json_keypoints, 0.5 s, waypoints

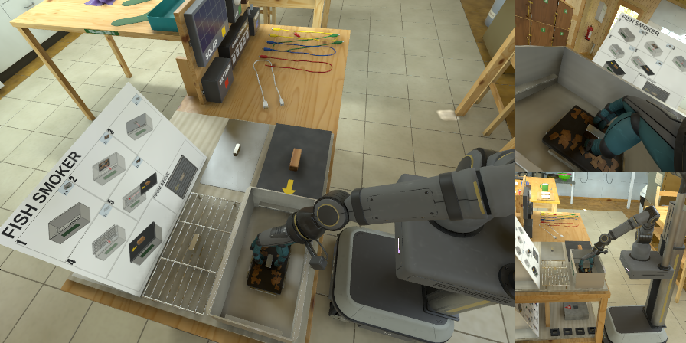R 487 255 45, 3 32 -95, 100 -2 2, 26, tips 13 20 105, 20 58 106, 6 59 106. Base. Camera 428 431 655, 20 -55 -81, -96 -26 -6
{"arm": {"points": [483.5, 216.2, 158.4, 464.0, 255.4, 44.3, 510.4, 254.3, 45.5], "thumb": [12.6, 19.6, 104.6], "index": [19.7, 58.5, 105.9], "middle": [6.1, 58.6, 105.8]}, "base": [0.0, 0.0, 0.000]}

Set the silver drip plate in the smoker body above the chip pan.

{"arm": {"points": [527.7, 107.2, 227.8, 506.1, 182.7, 134.2, 552.5, 182.2, 134.5], "thumb": [12.4, 19.5, 104.6], "index": [19.7, 58.4, 105.9], "middle": [6.1, 57.9, 105.8]}, "base": [-0.1, 0.2, 0.000]}
